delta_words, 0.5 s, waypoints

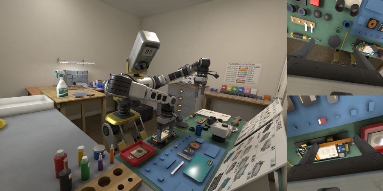R 140 376 677, 0 100 0, -68 0 -73, 102. L 391 172 897, 0 100 0, -65 0 -76, 110. Base. Camera 430, 1 22 98, 100 -6 0

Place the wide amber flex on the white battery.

R left 4 down 10 away 64 tipaway 0 close 2 L right 0 B500500500
